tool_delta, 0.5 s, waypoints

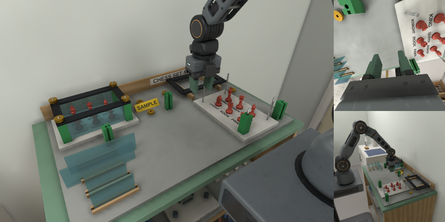R 107 345 615, 0 100 0, 92 1 38, 42. Base. Camera 495, -1 58 81, 100 1 0

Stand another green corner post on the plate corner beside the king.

R601430516500500512500 B500500500
